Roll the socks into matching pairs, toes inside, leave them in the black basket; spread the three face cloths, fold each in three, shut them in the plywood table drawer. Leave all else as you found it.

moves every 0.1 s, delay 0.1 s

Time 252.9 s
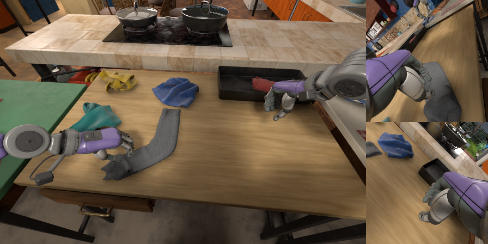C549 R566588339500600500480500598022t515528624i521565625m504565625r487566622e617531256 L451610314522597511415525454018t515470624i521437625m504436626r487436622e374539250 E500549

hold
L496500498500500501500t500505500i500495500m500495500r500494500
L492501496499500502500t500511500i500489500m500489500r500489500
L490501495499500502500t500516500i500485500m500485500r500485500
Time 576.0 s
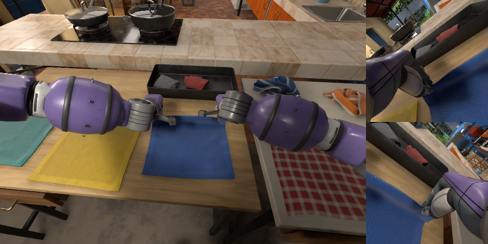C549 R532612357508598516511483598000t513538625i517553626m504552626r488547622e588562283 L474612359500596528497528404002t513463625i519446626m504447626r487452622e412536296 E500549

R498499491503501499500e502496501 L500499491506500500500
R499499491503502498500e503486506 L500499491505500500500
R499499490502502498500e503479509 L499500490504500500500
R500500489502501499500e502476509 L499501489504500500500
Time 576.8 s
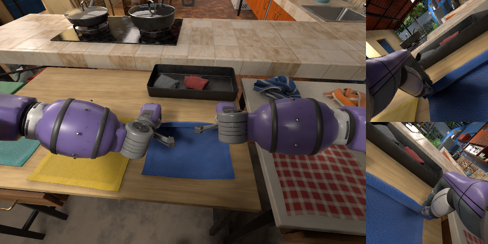C549 R531612348512596524513474596000t513538625i517553626m504552626r488547622e590549287 L474612350501591542497542409001t513463625i519446626m504447626r487452622e409541293 E500549

R500506488501501499500e490479511 L499506487503500500500
R499506489e490483510 L500506489
R499506490500500499500e489487509 L500507491502500500500
R500506491e490490507 L499507492
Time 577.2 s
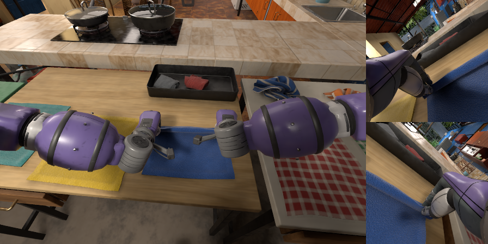C549 R531615342514596526514472595000t513538625i517553626m504552626r488547622e586539293 L473615344501589546497546411001t513463625i519446626m504447626r487452622e408546292 E500549

R500506492500501499500e491492506 L500507492
R500507493e491494506 L500507493
R500507494e491494506 L499507494501500500500
R500506495501500500500e492494505 L499506495
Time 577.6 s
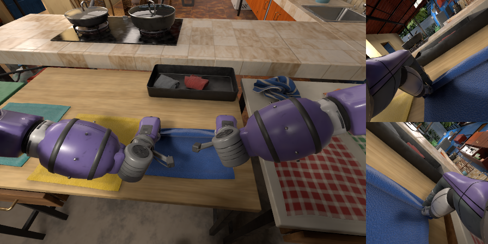C549 R531618339515595526515472595000t513538625i517553626m504552626r488547622e583536295 L473618342501588547497547412001t513463625i519446626m504447626r487452622e408547291 E500549

R500504497e493496504 L500505496
Rm500492496
R500501499
hold
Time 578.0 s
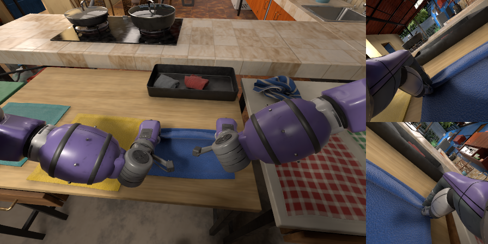C549 R531619338515595527515471594000t513538625i517553626m504552626r488547622e580534296 L473619340501588547497547412001t513463625i519446626m504447626r487452622e408549291 E500549

hold
R500501500497499501500t504522491i503484494m501495496r500502500 L499500500496500499500t504478492i501515495m500505497r500499500
R501500499495498503500t503508496i504496498m501504498r499509500 L499499500492501499500t503492496i502503498m500496498r500492500e497489501
R501499498494498504500t502491499i503512500m501513500r499519501 L500499499490501500500t502508499i501489499m500487499r499482500
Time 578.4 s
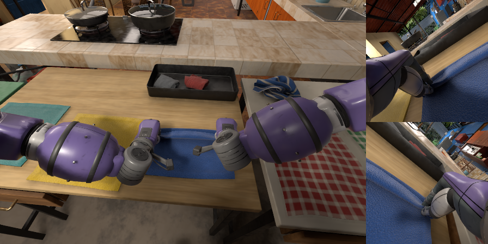C549 R531619338513596525514474595000t514538625i520553626m503552625r488548622e580534296 L473619340502590544498544410002t514463625i521446627m504447626r487451622e408548291 E500549

R501500497494498504500t500485499i500517499m500517500r500522501 L500499498489500501500t501513499i499484499m500486500r499478501
R500500497494498503500t500483500i500518499m500514501r501514500 L500499498489500500500t501516500i499482499m500487501r501486499
R500499497494498503500t500491500i500509499m500507500r501506499e512499493 L500500498490500500500t500509500i500491499m500493500
R500499497494498503500t500498500i500502500 L500499498490500500500t500503500i500498500m500497500r501499499
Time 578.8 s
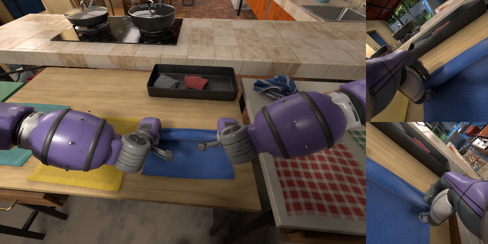C549 R531619336508598516512483598031t515523624i521570625m504569625r488570622e584531294 L473619339502596529497529404031t515476624i521430625m504431625r487430622e406543291 E500549

R501500497494498503500e513501492 L501498498489500501500
R501499498494497503500 L500498498489500501500
R501499498495497503500e512501492 L500499498490500500500
R500499497497499502500 L499499498493500500500
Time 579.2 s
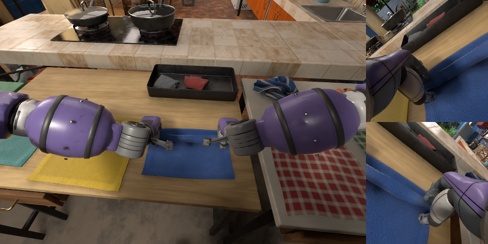C549 R531619335503600507509492599032t515523624i521570625m504570625r488570622e589532291 L473619337501599513497513401033t515477624i521430625m504429625r488429622e407539292 E500549

R500500497498499502500e506505495 L499500498496500500500
R500500498e505504496 L500500498
hold
hold
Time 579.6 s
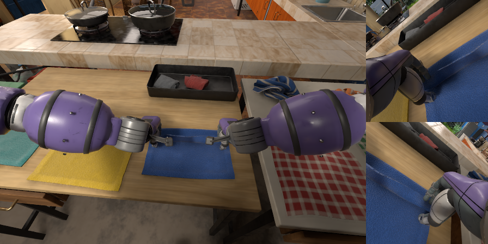C549 R531619334500600505508495600032t515523624i521570625m504570625r488570622e592533289 L473619336501600508497508400033t515477624i521430625m504429625r488429622e407537293 E500549

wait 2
R500500497 L500500498
R500500495499501500500 L500500495499500501500
R500501493 L499501492e501497501
R500500491499500500500 L500501491499500500500
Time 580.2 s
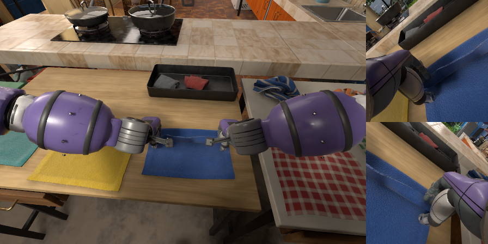C549 R531619332500600504509496600032t515523624i521570625m504570625r488570622e592534289 L473619335500600507497507400033t515477624i521430625m504429625r488429622e407537293 E500549

R500500490 L500500491
R500500490499500500500 L500500490499500500500
R499501489498500500500 L499501489498500500500
R499500489 L500501488498500500500
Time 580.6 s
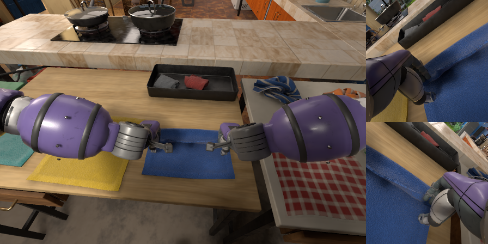C549 R531619328500600503508497600032t515523624i521570625m504570625r488570622e593534288 L473619330500600506497506400033t515477624i521430625m504429625r488429622e406537292 E500549

R500500488499499500500 L500500488
R500500487499498500500 L499500488499500500500
R499500487499497500500 L500500487498500500500
R499500488499497500500 L500499488e500497500
